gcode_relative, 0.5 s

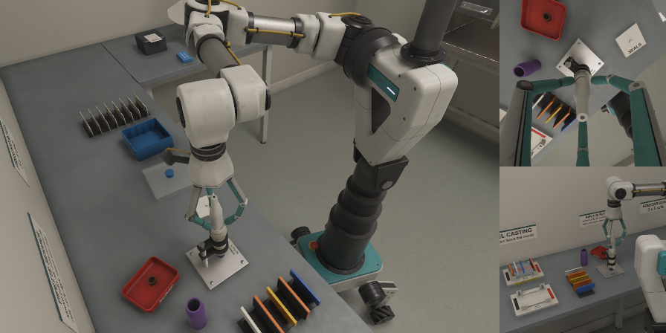R 491 114 169, 0 0 -100, -83 -55 0, 34, tips 0 -23 199, 20 12 199, -20 12 200. Camera 529 512 732, -19 -68 -71, -96 26 1

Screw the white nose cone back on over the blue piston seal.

G91 G1 X0.3 Y0.8 Z0.0 A0.2 B-0.1 C14.5 S8.8
M100 (thumb) 0.0 3.7 -0.2
M100 (index) -6.3 -4.3 -0.2
M100 (middle) 1.8 -1.2 0.2
